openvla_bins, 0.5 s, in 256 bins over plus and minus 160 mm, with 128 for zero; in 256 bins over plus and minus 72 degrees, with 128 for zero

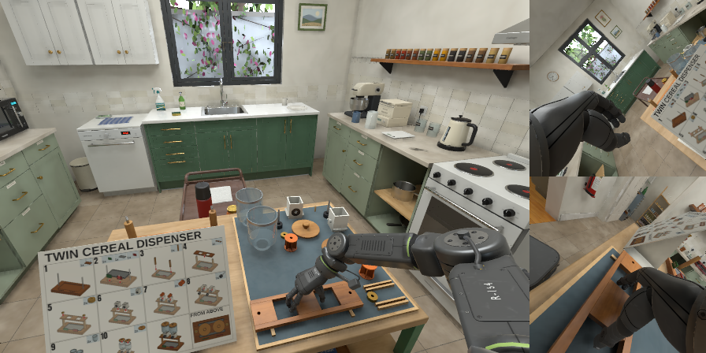R 121 364 695, 0 89 46, -97 11 -21, 81, tips 12 -9 103, 20 87 105, 5 88 105, -8 34 55, -18 33 50. L -533 93 289, -7 65 75, -7 75 -66, 16, tips 13 -25 105, 20 -53 105, 5 -54 106, -8 -34 55, -18 -33 50. Base. Head -28 27. Camera 671, 0 -89 -46

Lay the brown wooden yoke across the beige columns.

128 128 128 128 128 128 224 128 135 129 128 123 128 128 124 128 128 128 128 128 128 128 128 128 128 128 128 128 53 128 128 128 128 128 128 128 128 128 128 128 128 128 128 128 128 128 128 128 128
